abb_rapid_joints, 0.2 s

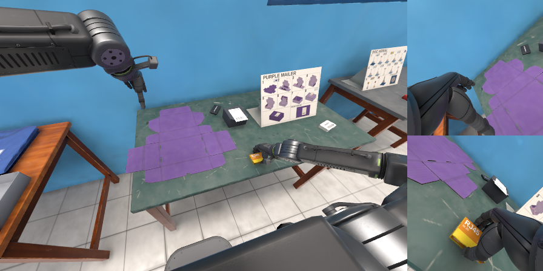R joints -7 86 -28 117 34 -33 57, 416 -389 800, 0 1 -100, 100 1 0, 45, tips 13 12 104, 17 69 105, 3 69 105, -11 68 102, -23 65 91. L joints 128 25 -114 96 88 -67 71, 566 61 1127, 0 0 -100, -100 0 0, 81, tips 13 10 103, 18 -89 104, 3 -90 105, -11 -90 102, -24 -88 86. Torso joints 703. Base. Camera 130 -23 1372, 65 -18 -74, -27 -96 0
T_ROB_R: MoveAbsJ [-7.5,86.3,-27.5,116.7,33.6,-33.3,57.2], vmax, fine, tool0;
T_ROB_R: g_MoveTo 44.6;
T_ROB_R: Set_thumb [13.1,11.5,104.4];
T_ROB_R: Set_index [17.5,68.7,105.2];
T_ROB_R: Set_middle [3.1,68.7,105.3];
T_ROB_R: Set_ring [-10.6,68.4,101.9];
T_ROB_R: Set_little [-23.0,64.8,91.4];
T_ROB_L: MoveAbsJ [127.6,25.4,-113.7,96.4,87.8,-66.7,71.3], vmax, fine, tool0;
T_ROB_L: g_MoveTo 80.6;
T_ROB_L: Set_thumb [12.7,10.3,103.3];
T_ROB_L: Set_index [17.7,-89.1,104.2];
T_ROB_L: Set_middle [3.3,-89.6,105.2];
T_ROB_L: Set_ring [-10.5,-90.1,102.1];
T_ROB_L: Set_little [-23.7,-87.9,85.7];
Set_torso [703.2];
Set_base [0.0,0.0,0.0];

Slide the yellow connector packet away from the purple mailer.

T_ROB_R: MoveAbsJ [-7.3,85.2,-27.6,116.1,33.3,-33.7,56.5], vmax, fine, tool0;
T_ROB_R: g_MoveTo 45.1;
T_ROB_R: Set_thumb [13.1,10.4,104.4];
T_ROB_R: Set_index [17.8,69.6,105.3];
T_ROB_R: Set_middle [3.2,69.7,105.3];
T_ROB_R: Set_ring [-10.6,70.0,101.9];
T_ROB_R: Set_little [-23.0,66.3,91.4];
Set_base [0.0,-0.2,0.0];
